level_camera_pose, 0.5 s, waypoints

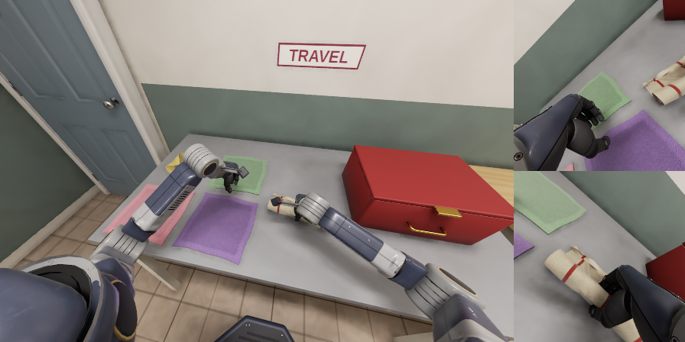R 161 589 381, 0 100 0, 23 0 97, 14, tips 16 29 124, 21 59 126, 4 56 125, -13 59 121, -28 55 110. L -94 483 440, 0 100 0, -29 0 -96, 28, tips 15 -25 124, 21 -68 125, 4 -69 125, -12 -69 121, -27 -71 110. Base. Head 12 43. Camera 1406, 0 68 73, 100 0 0
R540647345500600500523500597014t500500500i500500500m500500500r500500500l500500500 L477621360500600500471500404028t500500500i500500500m500500500r500500500l500500500 B500500500 E500500

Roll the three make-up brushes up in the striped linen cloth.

R540643345500600500524500597000t500513497i500491497m500497499r500501500l500499499 Lr500500501
